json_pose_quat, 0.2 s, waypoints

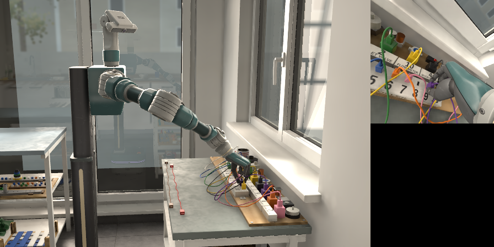R 609 -278 864, 6 -1 -100, 98 -19 6, 3, tips 14 35 124, 17 60 126, 7 45 63, -10 43 56, -22 42 51. Base. Camera 187 -1806 1434, 11 97 -20, 99 -11 1
{"arm": {"position": [0.609, -0.278, 0.864], "rotation": [0.024, 0.772, 0.635, 0.019], "gripper": 0.003, "thumb": [0.014, 0.035, 0.124], "index": [0.017, 0.060, 0.126], "middle": [0.007, 0.045, 0.063], "ring": [-0.010, 0.043, 0.056], "little": [-0.022, 0.042, 0.051]}, "base": [0.000, 0.000, 0.000]}

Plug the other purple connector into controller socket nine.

{"arm": {"position": [0.607, -0.280, 0.858], "rotation": [0.022, 0.771, 0.636, 0.015], "gripper": 0.000, "thumb": [0.017, 0.054, 0.117], "index": [0.019, 0.041, 0.119], "ring": [-0.010, 0.043, 0.055]}}
